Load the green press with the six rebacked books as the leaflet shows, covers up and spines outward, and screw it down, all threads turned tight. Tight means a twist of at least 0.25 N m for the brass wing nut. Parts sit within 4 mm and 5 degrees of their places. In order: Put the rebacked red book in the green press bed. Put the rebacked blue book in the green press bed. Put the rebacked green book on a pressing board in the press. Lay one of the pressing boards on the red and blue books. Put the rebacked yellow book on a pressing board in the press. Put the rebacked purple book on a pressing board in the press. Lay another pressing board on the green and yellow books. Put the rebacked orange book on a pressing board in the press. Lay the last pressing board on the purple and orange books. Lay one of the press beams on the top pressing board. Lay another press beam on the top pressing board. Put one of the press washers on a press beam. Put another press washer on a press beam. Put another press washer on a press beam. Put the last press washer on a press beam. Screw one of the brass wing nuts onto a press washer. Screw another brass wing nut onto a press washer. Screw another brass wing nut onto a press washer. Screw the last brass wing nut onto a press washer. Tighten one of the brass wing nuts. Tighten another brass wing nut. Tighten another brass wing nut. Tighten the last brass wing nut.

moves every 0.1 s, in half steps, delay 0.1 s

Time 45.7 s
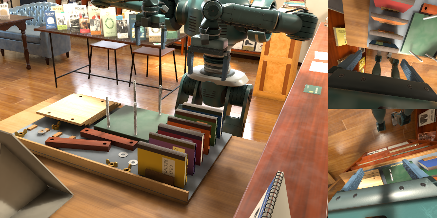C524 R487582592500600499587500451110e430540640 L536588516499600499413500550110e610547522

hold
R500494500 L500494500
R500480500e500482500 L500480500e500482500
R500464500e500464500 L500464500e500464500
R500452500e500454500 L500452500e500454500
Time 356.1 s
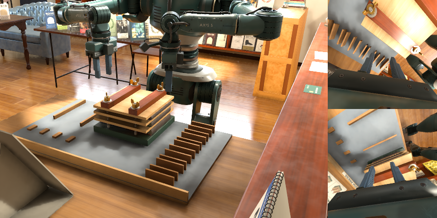C524 R445597541501600499551500586044e399552601 L504599516499600499497501600044e581545515

R497504464500388500500 L498504542501420502500
R503504462500386500500 L493502546501420502500e489498499
R508502458498386501500 L487500548502418499500e479492496
R516502455498386501500 L482500552502418499500
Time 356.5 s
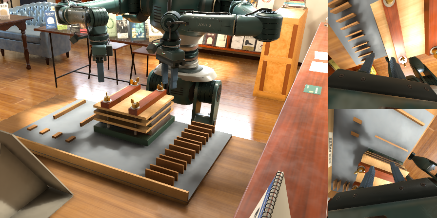C524 R445598534501600500472500596044e403551596 L504599525499600499442500582044e580545515

R517502454500386500500 L481502553500420500500
R519504452500386500500 L481506550500424500500
R519508452499388498500e534494463 L483516546500430500500
R518520455499396498500e534498466 L484526541501442502500
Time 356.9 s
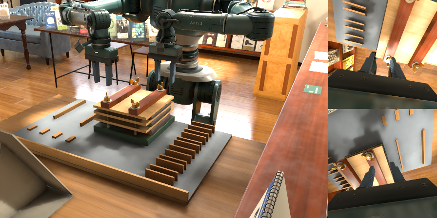C524 R449598524500600500411500545044e410551588 L501600536500600499407500537044e573545514

R518532461499410498500e530508474 L486536531501456502500
R515540471498434501500e525516480 L490538520500470500500
R509542483498460501500e517514486 L495534509
R504532492500482500500e508512497 L498524504500496500500
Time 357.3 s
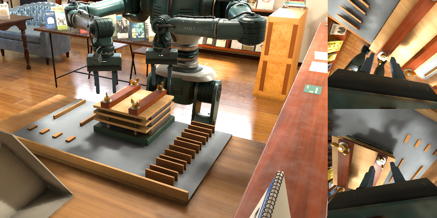C524 R452604516500600500402500482044e416552582 L498606542499600499400499504044e568549514

R500516497499494498500e502506499
Re498504501 L500504500
hold
hold
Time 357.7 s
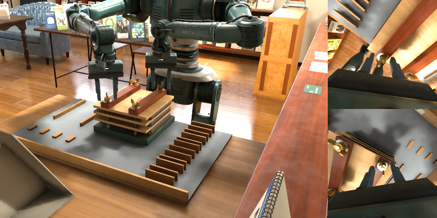C524 R453608514500600499403500474044e417553582 L497610543499600499400499502044e567551514

hold
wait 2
R500500500500500500493 L500500500500500500493
hold
L498500501500498500493
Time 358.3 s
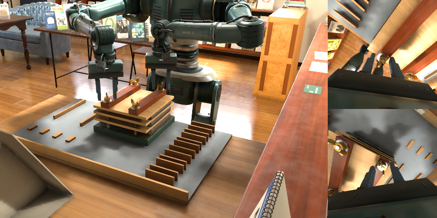C524 R453608514501600499403500474038e417553582 L497610543499600499400499502037e567551514

R500500500500500500493 L498500501500498500493
L500500500500500500493
R500500500500500500493 L500500500500502500493
L500500500500500500493
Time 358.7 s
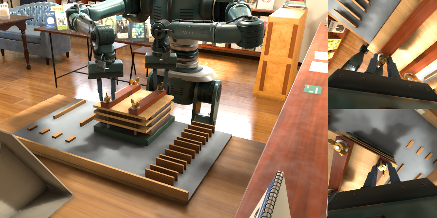C524 R453608514501600499403500474026e417553582 L497610543499600499400499502023e567551514

R500500500500500500493 L500500500500500500493
L502500499502500499493
R500500500500500500493
L502500499500500500493
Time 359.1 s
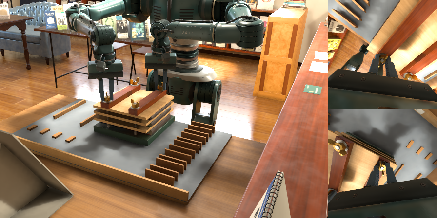C524 R453608514500600499403500474019e417553582 L497610543500600500400500502018e567551514

R500500500500500500493 L502500499500500500504
R500500500500506500504 L502500499500506500500
R502500499500542500500 L502500499500544500500
R503500500500582500500 L500500500500586500500
R502500499500602500500 L500500500500608500500e499486498
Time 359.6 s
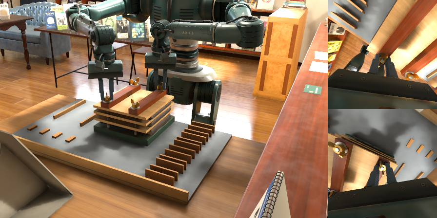C524 R453608514501600499401500486019e417554582 L497610543499600500401499514018e567551514

R502500499500606500500 L500500500498612501500
R502500499500606500500 L500500500498612501500
R502500499500606500500e502502499 L500500500500612500500
R502500499500606500500 L500500500500612500500
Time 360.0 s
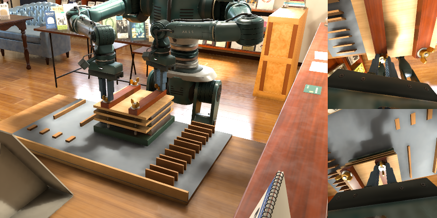C524 R453608514501600499418501557019e417556582 L497610543499600500440500580018e567549514

R502500499500606500500 L498500501500612500500
R500500497500606500500 L498500501498612501500e497490500
R500500497500606500500 L498500501498614501500
R500500497500606500500 L501500502500614500500
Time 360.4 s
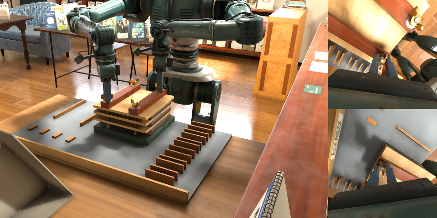C524 R453608514500600499480501598019e418557582 L496610543499600500516500599019e566548514

R499500498500606500500e500504500 L501500502500614500504
R499500498500606500500 L501500502500614500500e497488500
R499500498500600500500 L502500499498606501504
R499500498500564500500 L500500500500568500500
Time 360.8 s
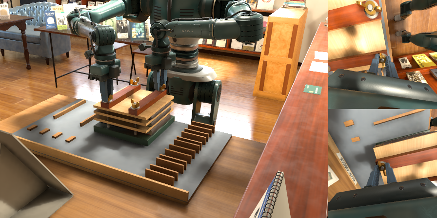C524 R453608514500600499554501584019e418558582 L497610543499600500583501555019e566546514

R498500501500526500500 L500500500
hold
hold
hold
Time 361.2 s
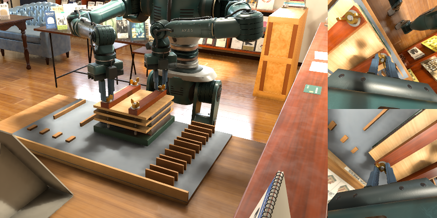C524 R453608514500600498575501566019e418559582 L497610543500600500596500529019e566546514

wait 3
L498500501
hold
hold
R500500500502522499500 L498500501498522501500
R499500498502538499500 L498500501498538501500
R499500498500532500500 L498500501500532500500
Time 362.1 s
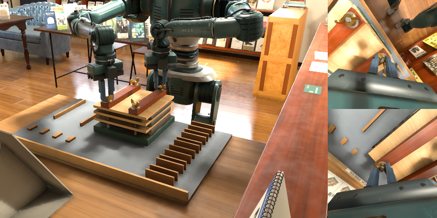C524 R453608514500600499580500560020e418559582 L497610543499600499598501521019e566546514

R499500498500518500504
hold
R499500498500510500504
hold
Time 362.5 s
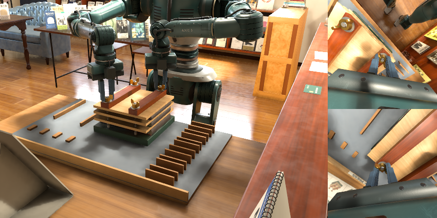C524 R453608514500600499584500554022e418559582 L497610543500600500599500512019e566546514

hold
L498500504500522503500
L498500504500538503500
L498500504500534500504
L500500503500522500504
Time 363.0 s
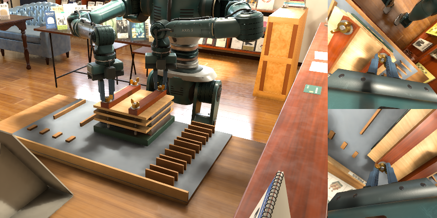C524 R453608514500600499584500554022e418559582 L497610543499600499600501503022e566546514

L500500503500514500504
hold
hold
hold
R499500498500508500522 L501500502500510500520
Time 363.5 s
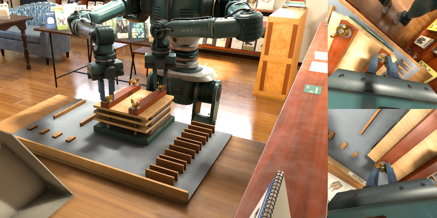C524 R453608514500600499584500554022e418559582 L497610543499600499600501498024e566546514

hold
hold
hold
hold
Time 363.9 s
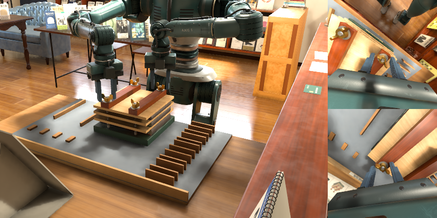C524 R453608514500600499586500552044e418559582 L497610544499600500600501494044e566546514

hold
hold
hold
R500488500 L500486500
R500466500 L500462500
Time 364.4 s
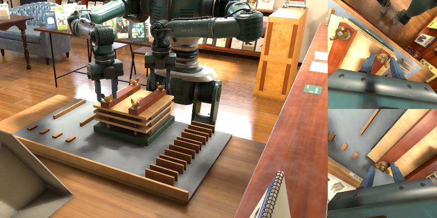C524 R453608514500600499586500551044e418559582 L497610544499600500600501494044e566546514

R498444517e483470508 L518440494
R491434550e459470529 L552428482
R483440582e439478552 L583430470
R477456604 L604442464
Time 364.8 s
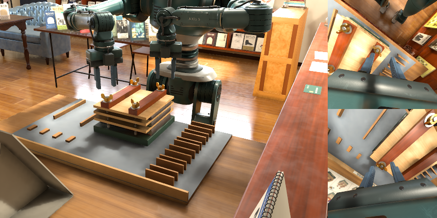C524 R451597521500600499586500551044e414554584 L504597541499600499600501494044e572540514

R476468615 L613452460
R475472621 L613456460e633486546
R475472621e439472594 L597462465
R475472624e447464595 L572472475
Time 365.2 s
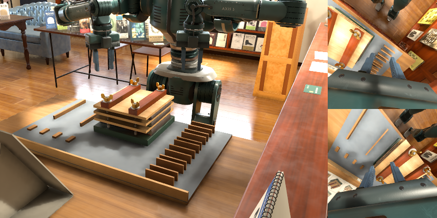C524 R446590544500600498586501551044e401553600 L527587533499600499600501494044e599536521

R475472621e455474598 L543484484
R476474615e464486600 L519494492
R479476597
R485484575
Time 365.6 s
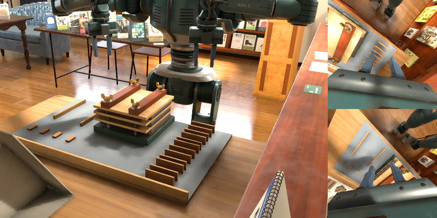C524 R441584569500600498586501551044e391547620 L534583530499600499600501493044e610535527

R492490545 L500502500500500500500
R496496518
hold
hold
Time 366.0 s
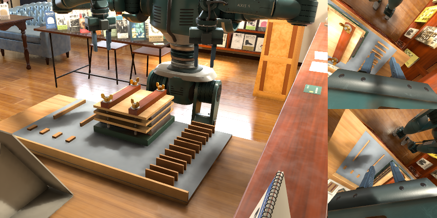C524 R439583577500600499586500551044e388546630 L535584530499600499600501493044e610536527

hold
hold
hold
hold
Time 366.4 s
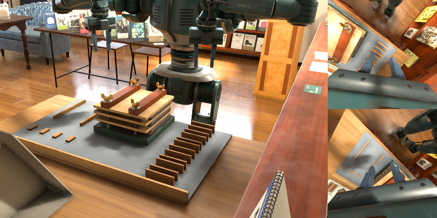C524 R439583577500600499586500551044e389546630 L535584530499600499600501493044e610536527

hold
hold
hold
hold
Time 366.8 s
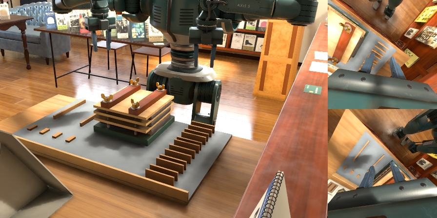C524 R439583577500600499586500551044e389546630 L535584530499600499600501493044e610536527

done
